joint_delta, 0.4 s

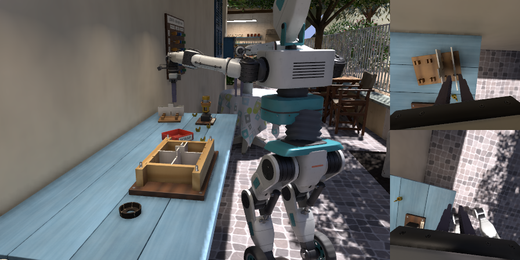R joints 110 -5 -103 69 -66 84 93, 459 82 132, 0 0 -100, -39 -92 0, 21. L joints 102 42 -108 43 104 -91 72, 586 456 102, -1 0 -100, 95 -31 0, 21. Torso joints 284. Base. Camera -1169 883 403, 92 -29 -26, -31 -95 -1

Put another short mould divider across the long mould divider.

R500500500501500500500500 L458510508521489544506500 B500500500
